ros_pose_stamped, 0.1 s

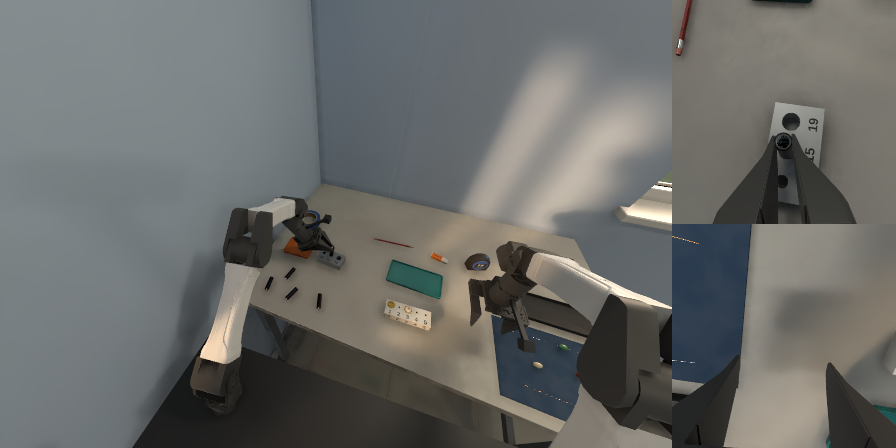R 400 -302 81, 3 -1 -100, 1 100 -1, 75. L 555 202 68, 5 -61 -79, -100 -9 0, 14. Camera 33 24 712, 70 21 -69, 29 -96 0
right_pose: {position: {x: 0.4001, y: -0.3017, z: 0.0810}, orientation: {x: 0.002, y: 1.000, z: -0.004, w: 0.015}}
right_gripper: {position: 0.0750}
left_pose: {position: {x: 0.5554, y: 0.2019, z: 0.0679}, orientation: {x: 0.698, y: -0.638, z: 0.238, w: 0.221}}
left_gripper: {position: 0.0137}

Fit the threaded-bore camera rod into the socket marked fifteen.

right_pose: {position: {x: 0.4001, y: -0.3018, z: 0.0810}, orientation: {x: 0.003, y: 1.000, z: -0.004, w: 0.015}}
left_pose: {position: {x: 0.5555, y: 0.2046, z: 0.0658}, orientation: {x: 0.693, y: -0.628, z: 0.257, w: 0.241}}
left_gripper: {position: 0.0036}
